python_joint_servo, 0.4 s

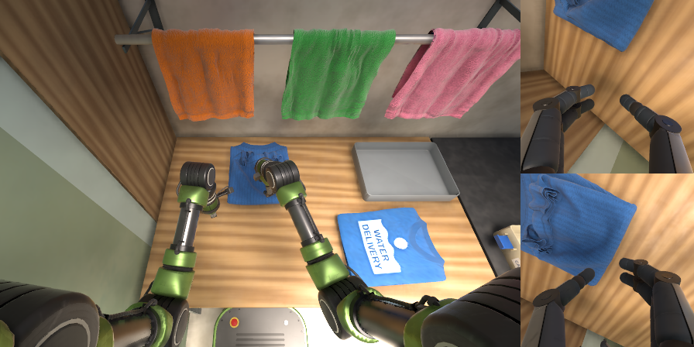R joints -22 6 95 6 -53 169, 563 -16 166, 15 4 -99, -85 -51 -15, 34, tips 0 -26 145, 12 25 146, -12 25 146. L joints -8 1 105 6 -115 32, 502 183 166, 45 17 -88, -82 -32 -48, 35, tips 0 27 146, 12 -26 146, -12 -26 146. Torso joints 773. Base. Head 0 57. Camera 103 0 965, 54 0 -84, 0 -100 0
right.servo_j([-0.391, 0.107, 1.667, 0.102, -0.933, 2.951])
right.gripper.move(0.034)
right.move_thumb(0.000, -0.026, 0.145)
right.move_index(0.012, 0.025, 0.146)
right.move_middle(-0.012, 0.025, 0.146)
left.servo_j([-0.144, 0.009, 1.836, 0.108, -2.010, 0.555])
left.gripper.move(0.035)
left.move_thumb(0.000, 0.027, 0.146)
left.move_index(0.012, -0.026, 0.146)
left.move_middle(-0.012, -0.026, 0.146)
torso.move(0.773)
base.move(0.000, 0.000, 0.000)
head.move(0.001, 1.001)

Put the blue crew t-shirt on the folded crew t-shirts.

right.servo_j([-0.391, 0.108, 1.668, 0.101, -0.935, 2.952])
right.gripper.move(0.035)
right.move_thumb(0.000, -0.027, 0.145)
left.servo_j([-0.143, 0.010, 1.838, 0.109, -2.012, 0.554])
left.gripper.move(0.036)
left.move_thumb(0.000, 0.026, 0.146)
left.move_index(0.012, -0.027, 0.146)
base.move(0.001, 0.004, -0.024)
